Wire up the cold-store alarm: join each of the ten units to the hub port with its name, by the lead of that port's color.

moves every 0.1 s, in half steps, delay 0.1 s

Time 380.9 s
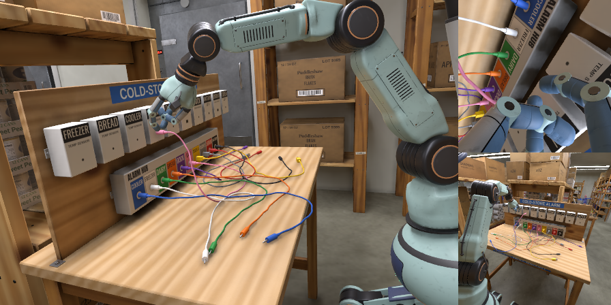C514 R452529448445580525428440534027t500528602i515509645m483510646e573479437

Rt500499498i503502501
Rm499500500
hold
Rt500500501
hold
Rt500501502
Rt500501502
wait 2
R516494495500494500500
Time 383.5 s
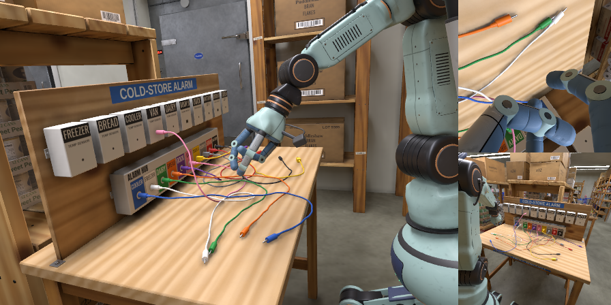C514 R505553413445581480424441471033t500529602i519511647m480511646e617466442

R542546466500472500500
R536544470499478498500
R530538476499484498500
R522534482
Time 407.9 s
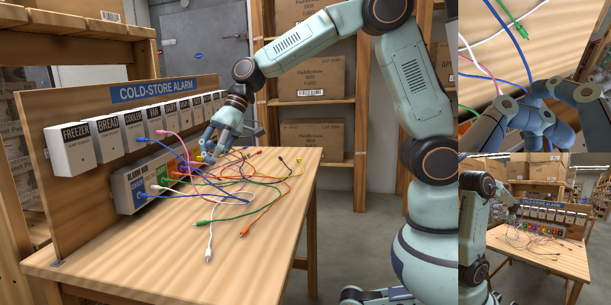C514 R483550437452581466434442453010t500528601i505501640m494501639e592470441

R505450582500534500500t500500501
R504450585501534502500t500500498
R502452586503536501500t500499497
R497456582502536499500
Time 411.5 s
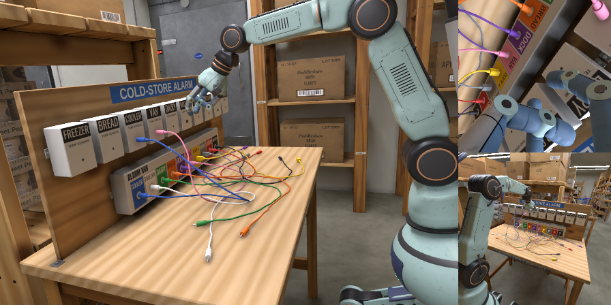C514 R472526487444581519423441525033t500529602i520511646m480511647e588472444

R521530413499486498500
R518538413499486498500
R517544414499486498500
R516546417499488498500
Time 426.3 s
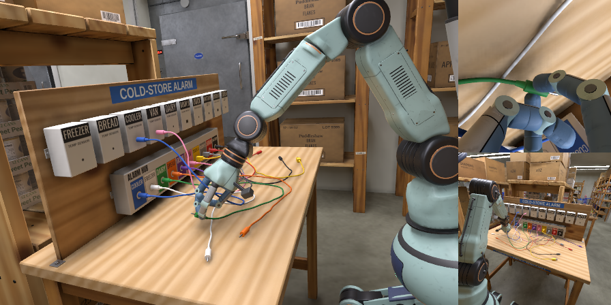C514 R474583424444581486421442479017t500528600i512500642m491503642e577477438

hold
R500500500
hold
Ri493501496m506498496
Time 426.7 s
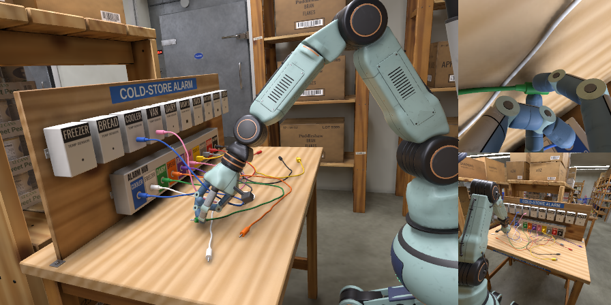C514 R474585424444581486421442479017t500527600i512499641m491504642e576477438

Rt500500499i507504499m493504499
hold
Ri507504499m493504499
Rt500500501i509508502m490506502
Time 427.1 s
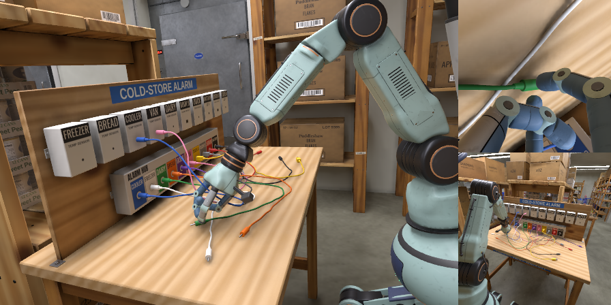C514 R474585424444581486421442479024t500528599i517502640m487507640e576477438

Ri504508504m493504504
Rt500500502i500506504m497502504
Rt500501502i497502503m501500503
Rt500501502i498501503m501500503
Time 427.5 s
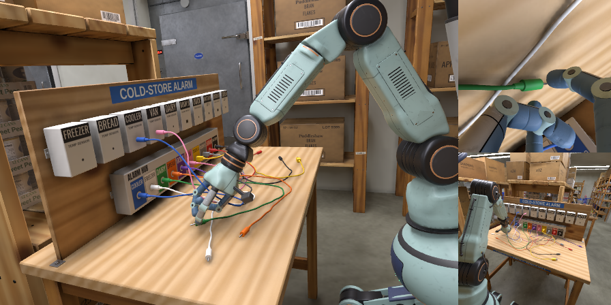C514 R474584424443581486421442480034t500528601i521510644m479511644e576477438

hold
hold
hold
R504482502
R509464506
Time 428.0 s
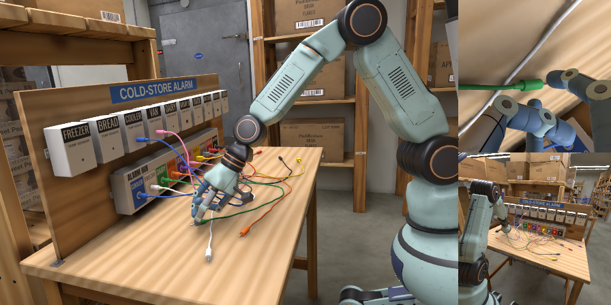C514 R474584424444581486421442479034t500529602i520511646m480511647e576477438

R516454511
R522452517
R526450519
R529450520
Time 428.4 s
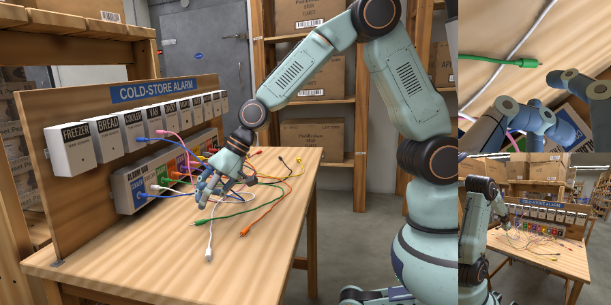C514 R478574426443581486421442480034t500529602i520511646m480511647e584474439

R529452520
R529452520
R524460516
R517468513
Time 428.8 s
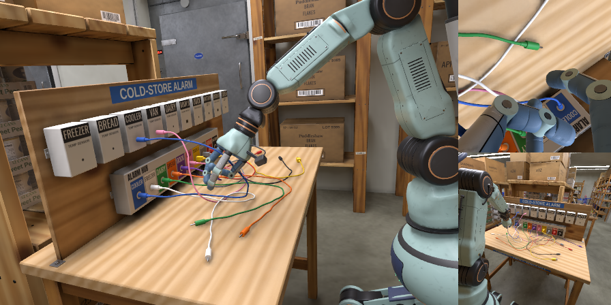C514 R485563431443581486422441479034t500529602i520511646m480511647e594470439

R508482509
R502494503
hold
hold
Rt500489521
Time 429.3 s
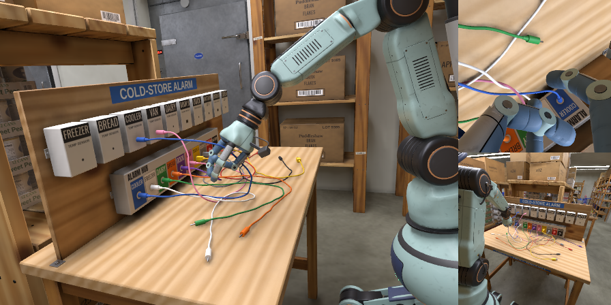C514 R486560432443581486421442479034t500529602i520511646m480511647e599469439

Rt500485525
Rt500484525
Rt500486513
Rt500479517
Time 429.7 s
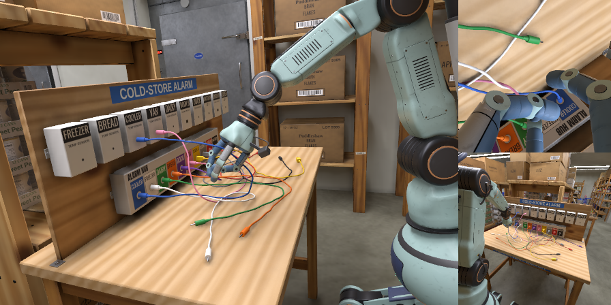C514 R486560432443581486421442479025t500516626i520511646m480511647e599469439

Rt500479515
Rt500480512
Rt500488503
Rt500489501
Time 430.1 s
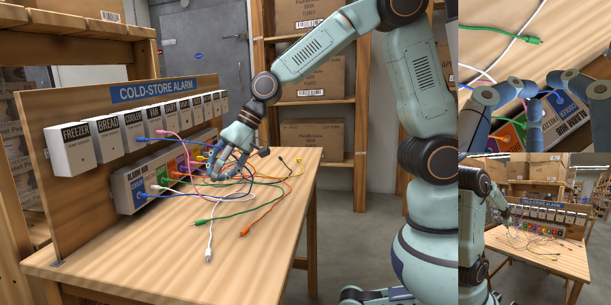C514 R486560432444581486421442479019t500493644i520511646m480511647e599469439

Rt500488501
Rt500477506
Rt500475505
R502498499t500477503
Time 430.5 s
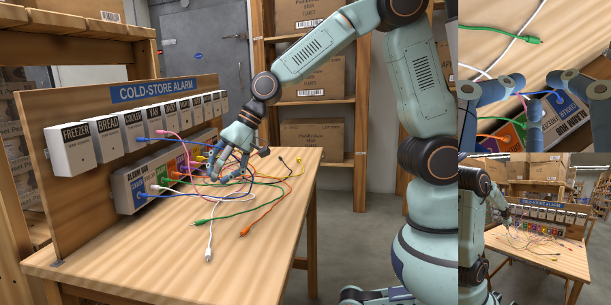C514 R486560432444581486421442479030t500477646i520511646m480511647e599469439

R509484504t500481500
R521468508t500482498
R531456511t500482497
R535448514t500487497
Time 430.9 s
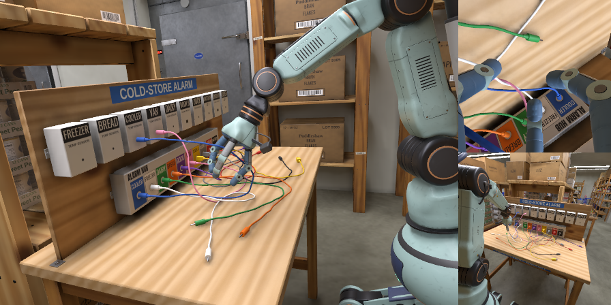C514 R489557433443581486421442479048t500450649i520511646m480511647e602468439

R535448514
R534450512
R530456510t500499500
R521466508
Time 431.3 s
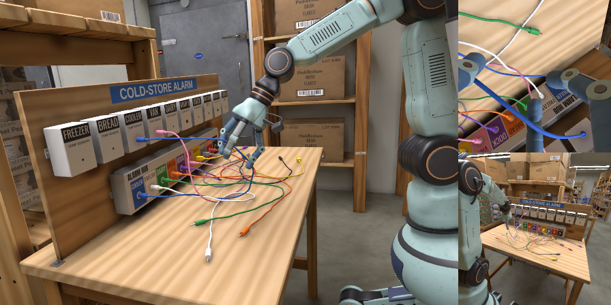C514 R496545435443581486422442479057t500437646i520511646m480511647e614466438

R510482505
hold
hold
R500500500t500515500m491505500
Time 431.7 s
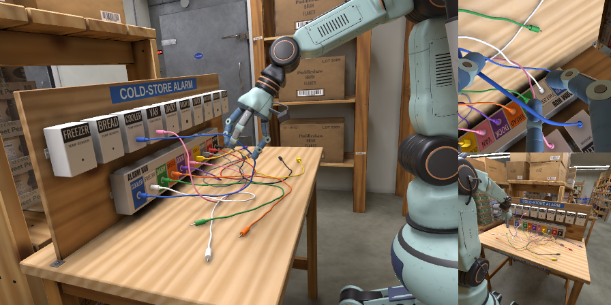C514 R499541437443581486421442479057t500437646i520511646m480511647e618466437

Rt500524501m487507502
Rm484510503
Rt500518501m484510502
Rt500517500m483510501
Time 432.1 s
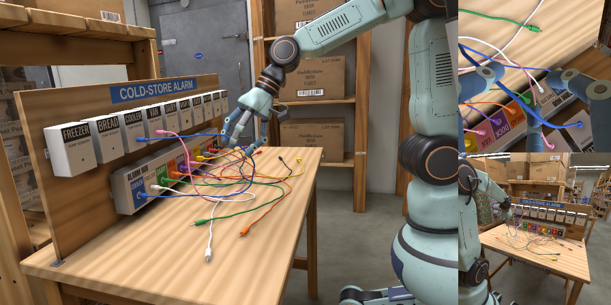C514 R499541437444581486421442479052t500459647i520511646m467519649e618466437

Rt500517499m483510500
Rm483510499
Rm483510497
Rm486508497
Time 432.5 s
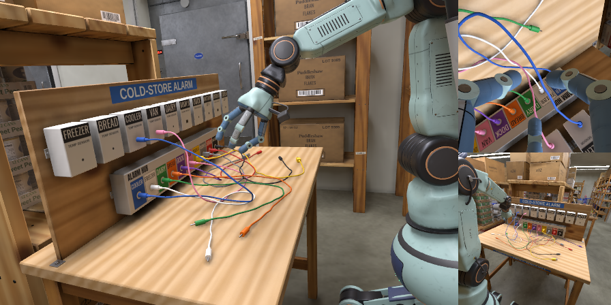C514 R499541437444581486421442479056t500476647i520511646m447531649e618466437

Rm489506498
hold
hold
hold
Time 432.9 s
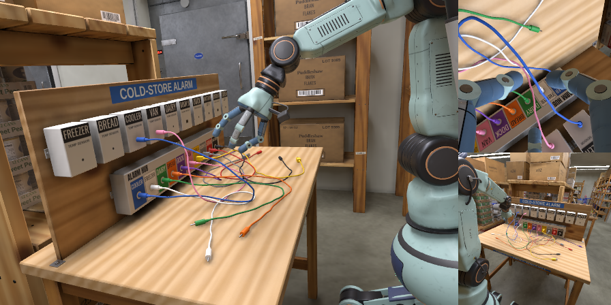C514 R499541437443581486421442479065t500477647i520511646m435538647e618466437

hold
hold
hold
hold
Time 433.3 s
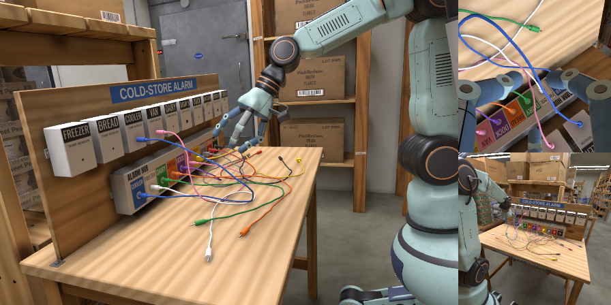C514 R499541437443581486421442479065t500477647i520511646m434538647e618466437

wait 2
Rt500507500m504498500
Rt500517496m514492503
Rt500524488m517490504
Rt500526482m517490502
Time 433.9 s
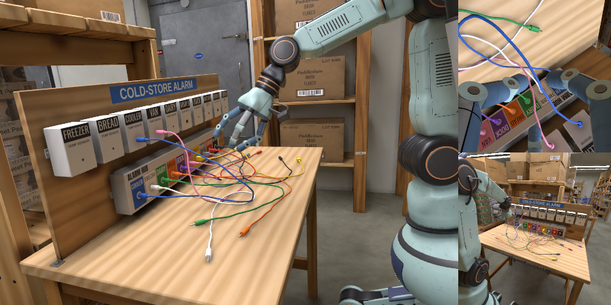C514 R499541437443581486421442479053t500488645i520511646m441534648e618466437

Rt500524480m517490501
Rt500519482m517490500
Rt500515484m517490499
Rt500513481m516490497
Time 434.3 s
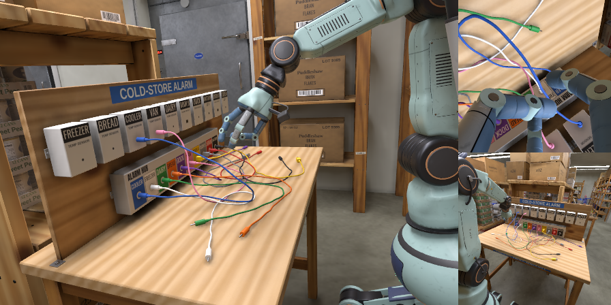C514 R499541437443581486421442479041t500518622i520511646m461522650e618466437

Rt500509487m516491497
Rt500504491
Rt500501495
Rm503498499
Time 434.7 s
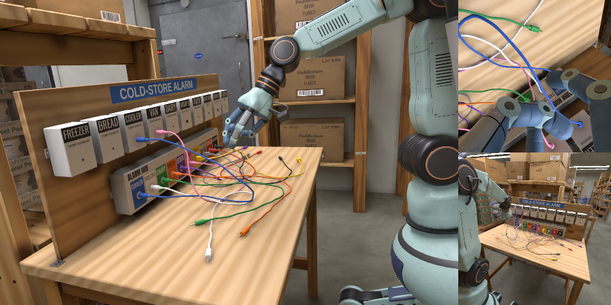C514 R499541437443581486421442479034t500527606i520511646m478513647e618466437

R498500497t500500496
R490500480500498500500t500500496
R480500461t500500496
R465512444500496500500
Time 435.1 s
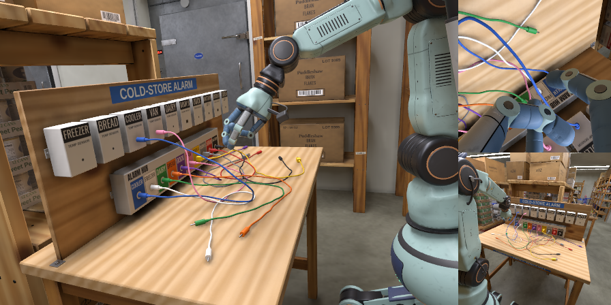C514 R498541434444581485422442479033t500527601i520511646m480511647e617466438

R452526436500492500500
R440546443500492500500
R436562455498492501500t500500501
R437576476498492501500
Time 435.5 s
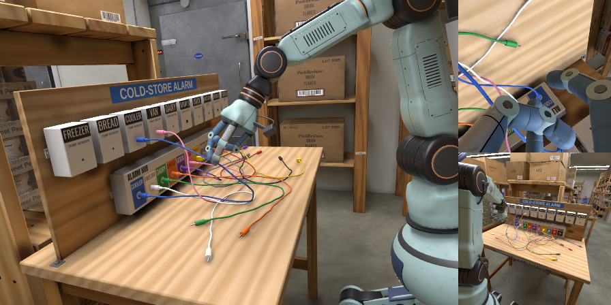C514 R487548421445582483422442475033t500528599i520511646m480511647e605467439

R445584495498492501500t500501502
R460580511500492500500
R476568522500494500500t500501502
R488548522498496501500t500500501
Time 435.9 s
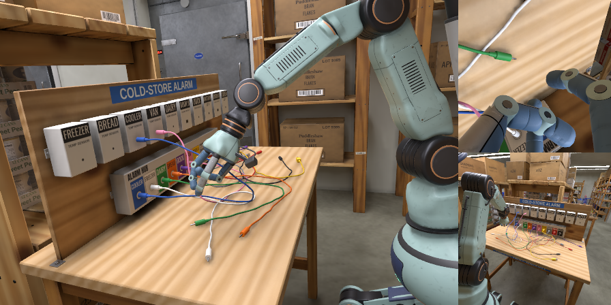C514 R476565421446582479424442471034t500528602i520511646m480511647e588472438

R496532519501496502500
R499514510501498502500
hold
hold
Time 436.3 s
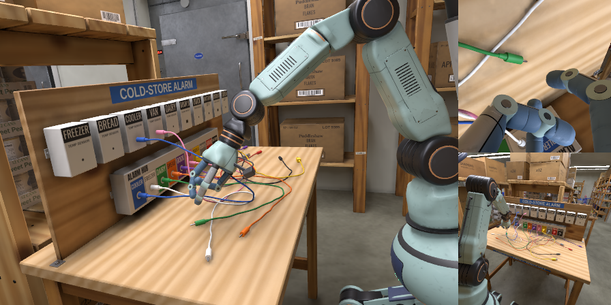C514 R475571424446581478425442469034t500528602i520511646m480511647e583474439

hold
R501516502
R503532505
R503544508
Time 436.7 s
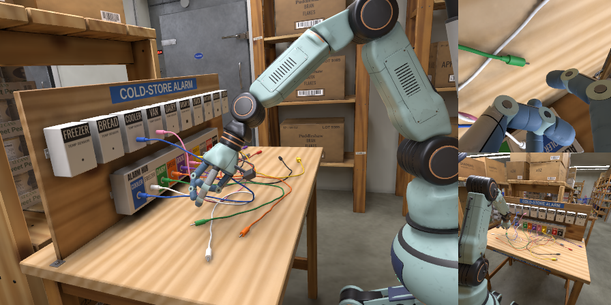C514 R476573424446581478425442469034t500528602i520511646m480511647e582474439

R503548508500502500500
R503548505
R502542503
R501532502
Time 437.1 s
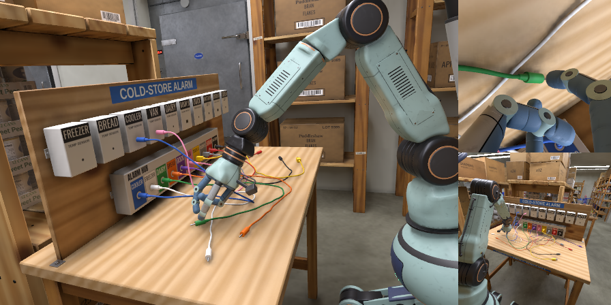C514 R476583425446581478425442470034t500528602i520511646m480511647e578477440

R501520502
hold
R500502500
hold
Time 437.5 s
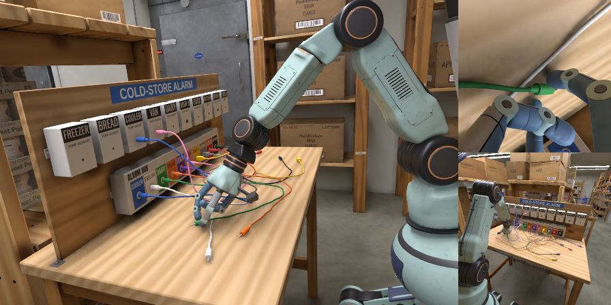C514 R476587425446581478425442470034t500528602i520511646m480511647e575478440

hold
Ri493496501m508496500
Ri485492492m515492493
Ri485492492m515492492
Ri485492492m514492492
Ri485494491m515493491
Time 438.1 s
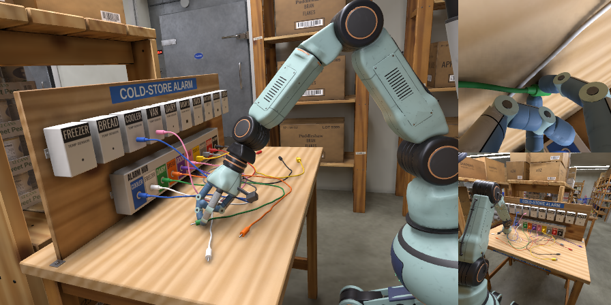C514 R476587425446581478425442470020t500528602i512505643m488505643e575478440

Ri484496490m516495490
Rm516497490
Rt500500498i485498491m516498491
hold
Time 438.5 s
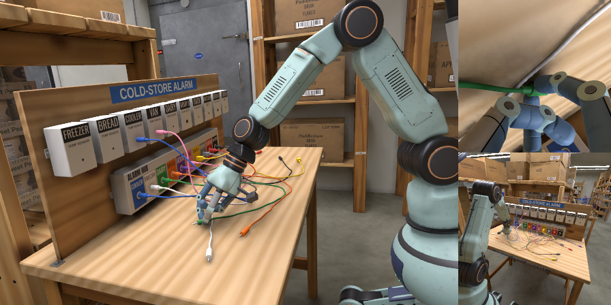C514 R476587425446581478425442470018t500528602i511502642m489502642e575478440

Rt500499498
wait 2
R502486496
R503466493
R506442494
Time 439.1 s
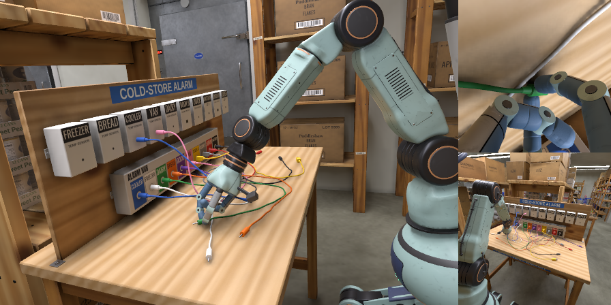C514 R476586425446581478425442470017t500527600i511502642m489502642e576478440

R510424496
R511410502500502500500
R511408514500506500500
R510408527500512500500
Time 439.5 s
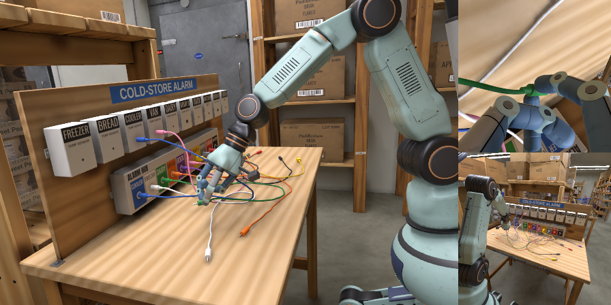C514 R478570425446581479424442470017t500527600i511502642m489502642e586473439

R510414539499516498500
R509418551500518500500
R507424560500520500500
R505432568500520500500
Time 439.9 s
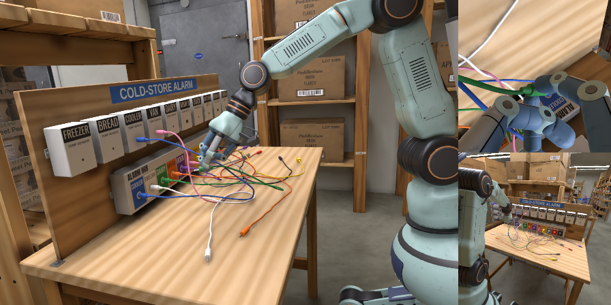C514 R481551433444581485422442479017t500527600i511502642m489502642e597469439

R502438574500520500500
R500446578502520499500
R498450584502522499500
R497458585500522500500
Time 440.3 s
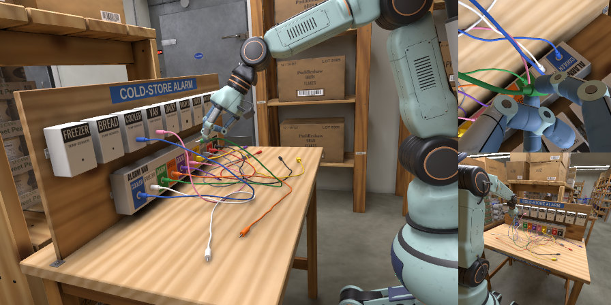C514 R481537449442581493419442491017t500527600i511502642m489502642e601468439

R493462587501520502500
R489468592501522502500
R483476593500524500500
R477484590502524499500
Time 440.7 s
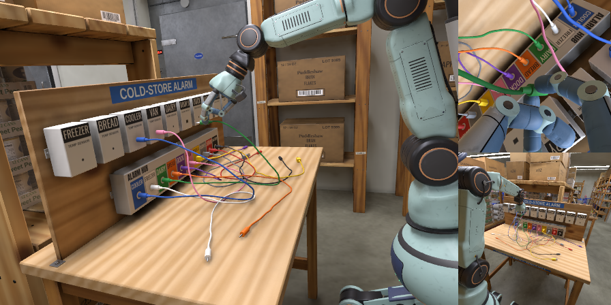C514 R480529469441581503419441504017t500527600i511502642m489502642e599469440

R470490587503526501500
R464500575501526502500
R460508561501524502500
R465512539501520502500
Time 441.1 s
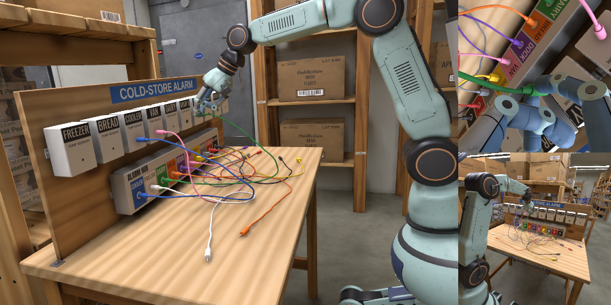C514 R474526488443581513421442519017t500527600i511502642m489502642e589472445

R473512522501514502500
R485506507
R496502500502502499500
hold
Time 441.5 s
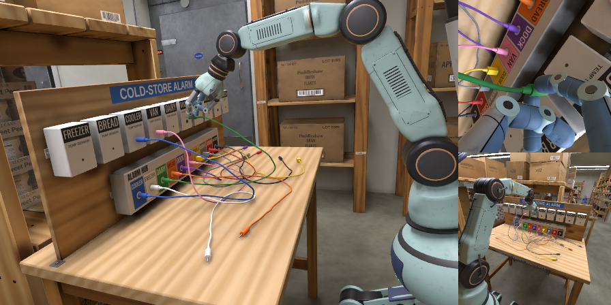C514 R468529494444581519424441527017t500527600i511502642m489502642e583475447

R500500500
hold
R492508495
R482516490
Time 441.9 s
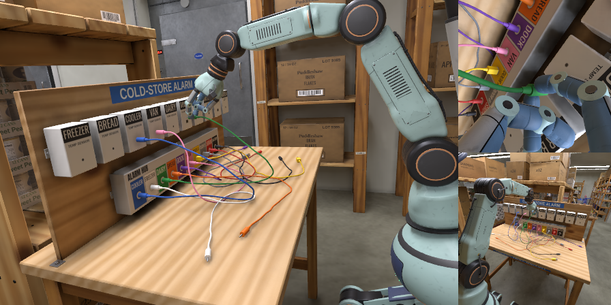C514 R468529494445581520424441527017t500527600i511502642m489502642e583475447

R474522485
R472524485499502498500
R473520487
R474514493
